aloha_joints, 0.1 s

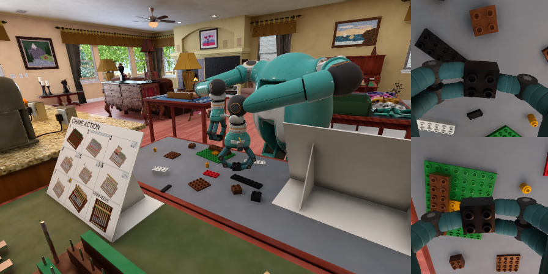R joints 78 30 -61 96 75 -98 52, 430 -17 108, 0 0 -100, 90 44 0, 26, tips 0 -23 129, 12 20 130, -12 20 130. L joints 86 55 -84 92 -89 74 19, 494 194 68, -1 -1 -100, 82 -58 0, 26, tips 0 23 129, 12 -20 130, -12 -21 130. Torso joints 480. Base. Camera 938 722 436, -48 -81 -33, -85 52 -4
[1.494, 0.968, -1.468, 1.600, -1.561, 1.291, 0.325, 0.21, 0.000, 0.023, 0.129, 0.012, -0.020, 0.130, -0.012, -0.021, 0.130, 1.370, 0.532, -1.065, 1.679, 1.313, -1.716, 0.903, 0.21, 0.000, -0.023, 0.129, 0.012, 0.020, 0.130, -0.012, 0.020, 0.130, 0.480, 0.000, 0.000, 0.000]

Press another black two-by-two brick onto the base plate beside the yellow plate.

[1.512, 0.880, -1.474, 1.665, -1.597, 1.299, 0.327, 0.09, 0.000, 0.014, 0.124, 0.012, -0.012, 0.127, -0.012, -0.013, 0.127, 1.343, 0.597, -1.015, 1.698, 1.320, -1.745, 1.113, 0.09, 0.000, -0.014, 0.125, 0.012, 0.012, 0.127, -0.012, 0.012, 0.127, 0.480, 0.000, 0.000, 0.000]
